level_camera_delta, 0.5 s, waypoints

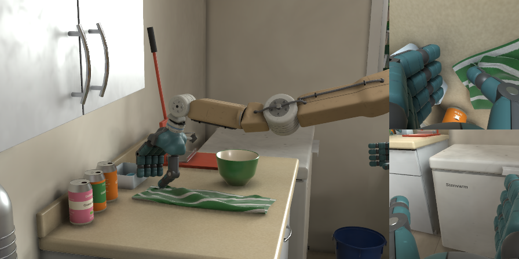R 823 672 2231, -99 13 2, 2 2 100, 156, tips 0 -96 181, 43 93 184, 14 93 184, -14 93 184, -43 93 184. L -128 565 1694, -34 93 11, 62 31 -72, 43, tips 0 36 180, 43 -33 183, 14 -33 183, -14 -33 183, -43 -33 183. Camera 1521, 0 23 97, 100 0 0

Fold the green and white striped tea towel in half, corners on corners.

R500500500500500500500 L498499502500500500501t500500500i500500500m500500500r500500500l500500500
